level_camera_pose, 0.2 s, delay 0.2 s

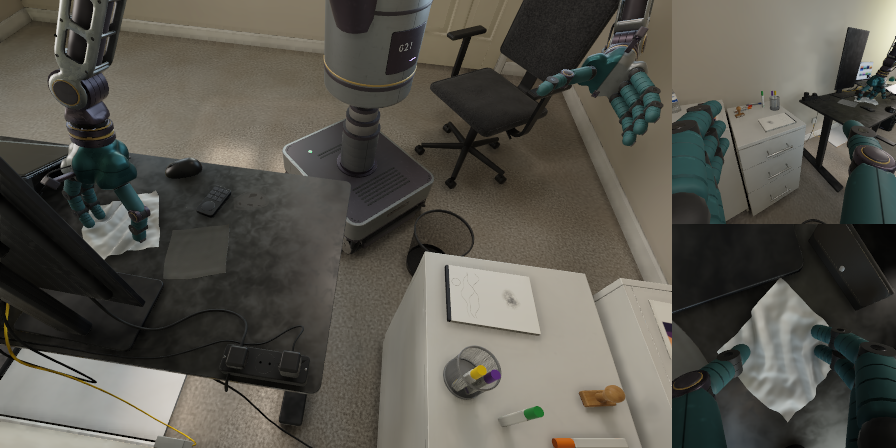R -540 745 533, -14 96 -26, -89 -1 46, 112, tips 0 -75 232, 37 57 235, 0 66 235, -37 164 207. L 667 499 749, -61 7 -79, -79 -1 61, 202, tips 0 120 232, 37 -117 234, 0 -117 234, -37 -117 234. Camera 1494, 3 81 59, 100 -4 0
R365686383486596474411499546112t500500500i500500500m500500500r500500500 L667625437439507421421499561202t500500500i500500500m500500500r500500500

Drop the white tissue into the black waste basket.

R365688383486596475411499546082t500516500i500481500m500483500
